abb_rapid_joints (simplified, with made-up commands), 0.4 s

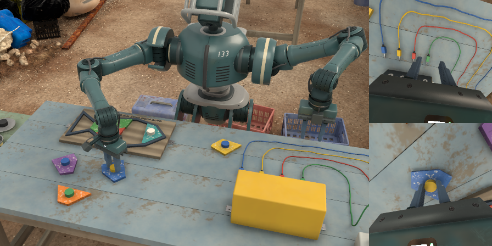R joints 91 39 -92 79 -89 88 60, 548 -232 29, 1 0 -100, -34 -94 0, 29. L joints -10 117 15 106 -63 87 -159, 379 410 166, 0 0 -100, 0 100 0, 44. Torso joints 287. Base. Camera 1480 287 980, -77 -22 -59, -27 96 -1
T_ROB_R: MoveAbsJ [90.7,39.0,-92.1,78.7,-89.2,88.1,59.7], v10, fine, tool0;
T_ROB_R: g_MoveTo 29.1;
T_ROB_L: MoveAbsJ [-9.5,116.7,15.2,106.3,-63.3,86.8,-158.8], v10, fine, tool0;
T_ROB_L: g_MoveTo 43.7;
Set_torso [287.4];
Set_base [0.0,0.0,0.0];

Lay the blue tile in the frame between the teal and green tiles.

T_ROB_R: MoveAbsJ [91.9,39.1,-91.6,78.9,-88.6,89.5,59.6], v20, fine, tool0;
T_ROB_R: g_MoveTo 0.0;
T_ROB_L: MoveAbsJ [-9.4,116.7,15.2,106.3,-63.3,86.9,-158.7], v10, fine, tool0;
